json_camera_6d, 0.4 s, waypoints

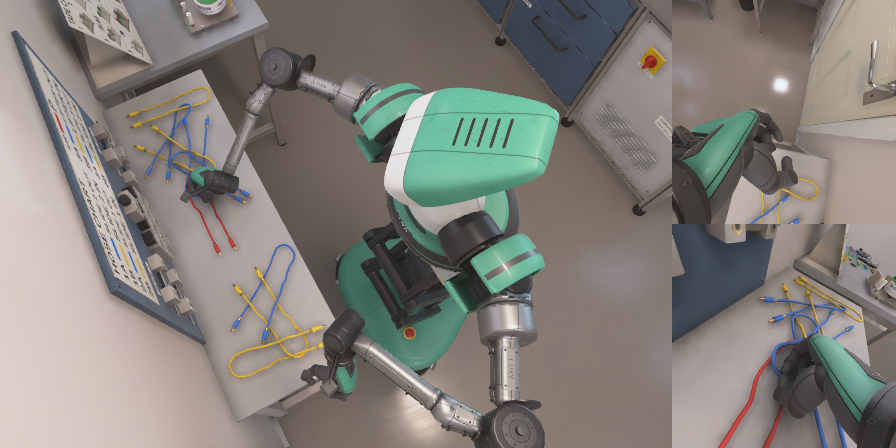R -406 -88 1561, -20 50 85, -56 -76 31, 0, tips 18 35 105, 19 50 107, 6 44 73, -10 40 64, -22 39 58. L -44 343 1095, -67 40 63, -71 -60 -37, 14, tips 18 -26 106, 17 -68 108, 6 -43 74, -10 -40 66, -21 -39 60. Base. Camera 2209, -2 -36 -93
{"right": {"position": [-0.406, -0.088, 1.561], "rotation": [-0.800, 0.414, -0.434, -0.565, -0.763, 0.313], "gripper": 0.000, "thumb": [0.018, 0.035, 0.105], "index": [0.019, 0.050, 0.107], "middle": [0.006, 0.044, 0.073], "ring": [-0.010, 0.040, 0.064], "little": [-0.022, 0.039, 0.058]}, "left": {"position": [-0.044, 0.343, 1.095], "rotation": [-0.235, 0.691, -0.684, -0.709, -0.603, -0.366], "gripper": 0.014, "thumb": [0.018, -0.026, 0.106], "index": [0.017, -0.068, 0.108], "middle": [0.006, -0.043, 0.074], "ring": [-0.010, -0.040, 0.066], "little": [-0.021, -0.039, 0.060]}, "base": [0.000, 0.000, 0.000]}

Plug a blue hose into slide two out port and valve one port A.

{"right": {"position": [-0.405, -0.087, 1.569], "rotation": [-0.804, 0.413, -0.429, -0.562, -0.763, 0.319], "gripper": 0.000, "thumb": [0.020, 0.057, 0.092], "index": [0.024, 0.030, 0.091], "middle": [0.006, 0.044, 0.068], "ring": [-0.010, 0.040, 0.060], "little": [-0.020, 0.040, 0.055]}, "left": {"position": [-0.046, 0.343, 1.095], "rotation": [-0.236, 0.691, -0.684, -0.710, -0.603, -0.364], "gripper": 0.014, "thumb": [0.018, -0.026, 0.106], "index": [0.017, -0.068, 0.107], "middle": [0.006, -0.043, 0.074], "ring": [-0.010, -0.040, 0.066], "little": [-0.021, -0.039, 0.059]}, "base": [0.000, 0.000, -0.001]}
